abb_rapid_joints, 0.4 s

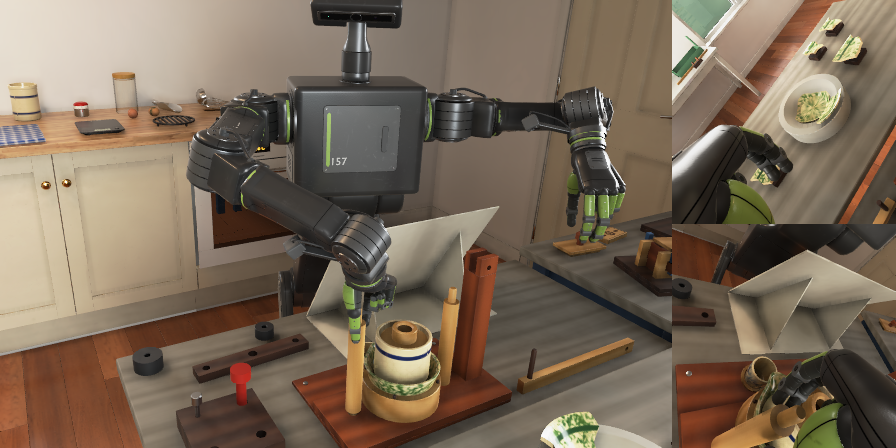R joints 91 17 -104 63 -49 93 66, 467 -78 964, 0 0 -100, -92 40 0, 36, tips 13 20 124, 24 71 125, 6 71 125, -10 41 60, -22 41 54. L joints 92 87 -77 126 79 -71 34, 412 336 1098, 0 0 -100, -99 14 0, 54, tips 15 -12 124, 24 -81 126, 6 -82 125, -10 -40 66, -22 -39 60. Torso joints 463. Base. Camera 1284 -286 1483, -91 18 -37, 19 98 3
T_ROB_R: MoveAbsJ [90.6,17.4,-104.2,63.1,-49.1,92.8,65.7], vmax, fine, tool0;
T_ROB_R: g_MoveTo 35.7;
T_ROB_R: Set_thumb [13.3,19.9,124.5];
T_ROB_R: Set_index [23.6,70.7,125.0];
T_ROB_R: Set_middle [6.4,70.5,125.4];
T_ROB_R: Set_ring [-10.1,41.3,59.8];
T_ROB_R: Set_little [-21.7,40.5,54.3];
T_ROB_L: MoveAbsJ [92.3,86.8,-76.6,126.4,79.4,-71.1,33.8], vmax, fine, tool0;
T_ROB_L: g_MoveTo 54.5;
T_ROB_L: Set_thumb [14.7,-12.1,124.3];
T_ROB_L: Set_index [23.6,-81.5,125.6];
T_ROB_L: Set_middle [5.9,-81.7,125.3];
T_ROB_L: Set_ring [-9.8,-39.9,65.8];
T_ROB_L: Set_little [-21.5,-38.7,60.0];
Set_torso [463.5];
Set_base [0.0,0.0,0.0];

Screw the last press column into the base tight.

T_ROB_R: MoveAbsJ [92.0,5.2,-107.2,58.7,-63.5,110.1,26.3], vmax, fine, tool0;
T_ROB_R: g_MoveTo 33.9;
T_ROB_R: Set_thumb [14.2,21.7,124.3];
T_ROB_R: Set_index [24.0,71.2,125.0];
T_ROB_R: Set_middle [6.4,71.2,125.5];
T_ROB_R: Set_ring [-10.1,39.3,64.5];
T_ROB_R: Set_little [-21.0,39.1,58.2];
T_ROB_L: MoveAbsJ [92.4,86.8,-76.6,126.6,79.4,-71.2,33.9], vmax, fine, tool0;
T_ROB_L: g_MoveTo 54.4;
T_ROB_L: Set_thumb [15.1,-11.9,124.3];
T_ROB_L: Set_index [23.4,-81.7,125.6];
T_ROB_L: Set_little [-21.3,-38.6,60.0];
